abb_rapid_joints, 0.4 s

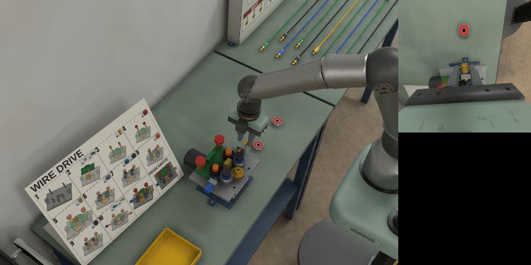R joints -65 24 -48 114 23 52 96, 441 196 130, 0 0 -100, -100 0 0, 25. Torso joints 483. Base. Camera 43 991 1249, 37 -51 -78, -82 -58 -1
MoveAbsJ [-65.4,24.3,-47.7,113.8,22.7,51.7,95.9], vmax, fine, tool0;
g_MoveTo 24.8;
Set_torso [483.1];
Set_base [0.0,0.0,0.0];

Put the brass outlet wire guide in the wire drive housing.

MoveAbsJ [-71.5,14.8,-52.5,113.0,13.7,58.6,102.7], vmax, fine, tool0;
g_MoveTo 58.4;
Set_base [0.0,-0.1,0.0];
